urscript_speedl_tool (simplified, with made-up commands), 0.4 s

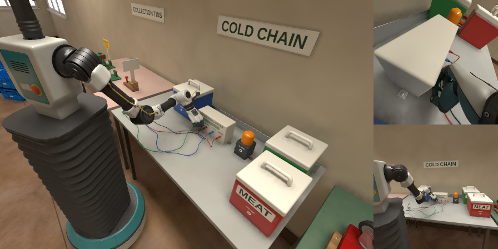R 103 730 976, 9 97 21, 67 9 -73, 1, tips 17 34 107, 19 55 109, 6 45 63, -10 43 56, -22 42 51. Base. Camera 771, 2 60 80, 100 -4 0

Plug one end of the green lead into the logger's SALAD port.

speedl(in_tool([0.023, 0.001, 0.003, -0.02, -0.02, 0.10]), a=5)
rq_move(255)
set_thumb([0.000, 0.000, -0.002])
set_index([0.000, 0.000, 0.000])
set_middle([0.000, 0.000, 0.000])
set_ring([0.000, 0.000, 0.000])
set_little([0.000, 0.000, 0.000])
set_base([0.000, 0.000, 0.000])
